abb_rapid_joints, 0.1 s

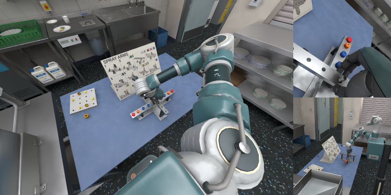R joints 98 59 -128 124 -119 97 -21, 392 -308 104, -1 0 -100, 1 -100 0, 20, tips 15 28 124, 22 64 125, 5 63 125, -10 43 56, -22 41 51. Torso joints 801. Base. Head -35 54. Camera 113 -47 652, 48 -33 -82, -57 -82 0
MoveAbsJ [98.2,59.5,-128.2,123.8,-118.8,96.5,-21.4], vmax, fine, tool0;
g_MoveTo 20.1;
Set_thumb [14.6,28.5,123.9];
Set_index [22.3,63.7,125.3];
Set_middle [4.9,63.4,125.3];
Set_ring [-10.0,43.2,55.7];
Set_little [-21.9,41.3,51.2];
Set_torso [800.9];
Set_base [0.0,0.0,0.0];
Set_head [-34.8,54.4];

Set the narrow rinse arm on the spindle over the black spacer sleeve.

MoveAbsJ [97.8,59.4,-128.3,123.7,-119.1,96.3,-21.2], vmax, fine, tool0;
g_MoveTo 5.3;
Set_thumb [18.6,65.5,107.0];
Set_index [20.4,44.4,118.1];
Set_middle [5.0,44.5,116.3];
Set_ring [-10.1,43.5,55.4];
Set_little [-21.4,41.3,51.4];
